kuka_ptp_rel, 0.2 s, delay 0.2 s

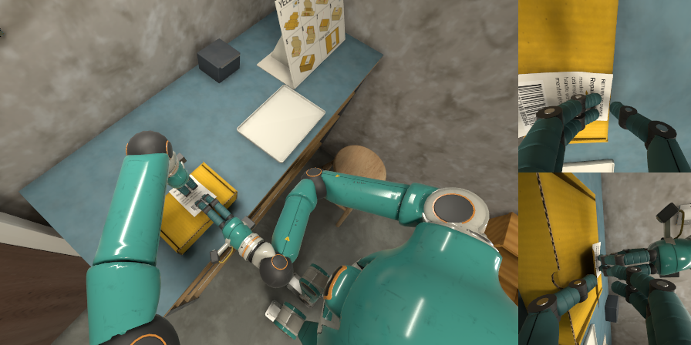R joints 77 14 -62 114 -25 -110 71, 525 51 955, 97 -6 -23, 23 -1 97, 17, tips 0 -18 145, 12 16 147, -12 16 147. L joints 130 40 -105 66 122 -68 -138, 624 40 936, 8 -15 -99, 100 -5 8, 11, tips 0 15 146, 12 -12 145, -12 -14 147. Torso joints 406. Base. Camera 355 146 1552, 19 -39 -90, -78 -62 11

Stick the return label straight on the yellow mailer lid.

R: GRIP(21.4)
L: GRIP(13.7)
L: SET_index({index_x 0.0, index_y -1.0, index_z 0.0})
